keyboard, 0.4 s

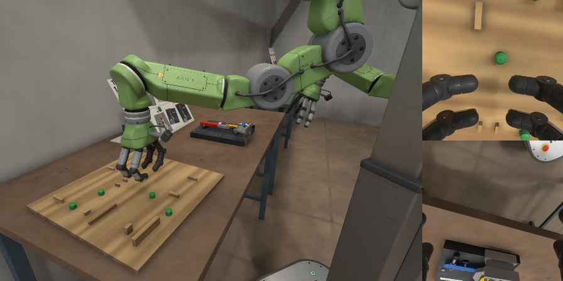R 370 279 929, -35 94 1, -2 0 -100, 126, tips 18 -74 147, 18 74 147, -18 74 147, -18 -74 147. L -173 319 522, 0 100 1, -40 1 -92, 26, tips 19 21 131, 18 -21 131, -18 -21 131, -18 21 131. Base. Camera 391, 0 39 92, 100 -1 0

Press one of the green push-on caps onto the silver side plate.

L> f29 s10
